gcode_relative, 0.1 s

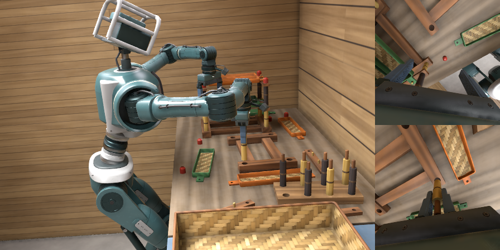R 436 -177 935, 0 -1 -100, -41 -91 1, 21. L 401 170 1019, 0 1 -100, -87 -50 0, 110. Base. Camera -26 -1527 1478, 17 93 -31, 98 -20 -8

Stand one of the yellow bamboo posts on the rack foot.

T1 G91 G1 X0.0 Y0.1 Z-5.6 A0.0 B0.0 C0.0 S0.0
